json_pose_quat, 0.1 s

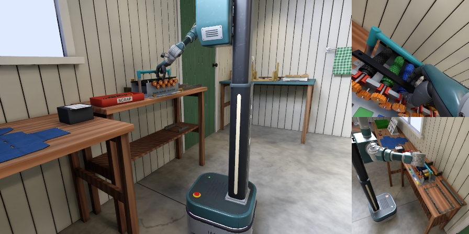R 516 -165 943, 15 -3 -99, 97 -19 16, 24, tips 15 27 124, 24 67 125, 6 66 125, -10 40 66, -21 39 60. Base. Camera -290 1073 1015, 47 -84 -25, -88 -48 -4
{"arm": {"position": [0.516, -0.165, 0.943], "rotation": [0.059, 0.769, 0.635, 0.051], "gripper": 0.024, "thumb": [0.015, 0.027, 0.124], "index": [0.024, 0.067, 0.125], "middle": [0.006, 0.066, 0.125], "ring": [-0.010, 0.040, 0.066], "little": [-0.021, 0.039, 0.060]}, "base": [0.000, 0.000, 0.000]}

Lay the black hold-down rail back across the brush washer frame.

{"arm": {"position": [0.516, -0.166, 0.942], "rotation": [0.059, 0.769, 0.634, 0.050], "gripper": 0.022, "thumb": [0.015, 0.030, 0.124], "middle": [0.006, 0.067, 0.125], "little": [-0.021, 0.039, 0.059]}}
